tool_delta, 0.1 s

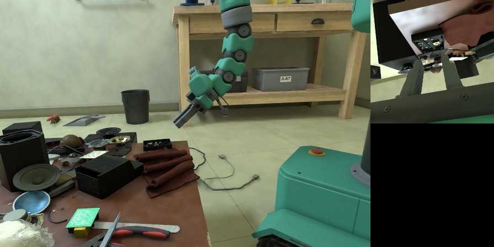R -28 207 730, -73 66 -18, 19 -6 -98, 30. Camera 286, -1 28 96, 100 3 0

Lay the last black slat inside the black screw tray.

done
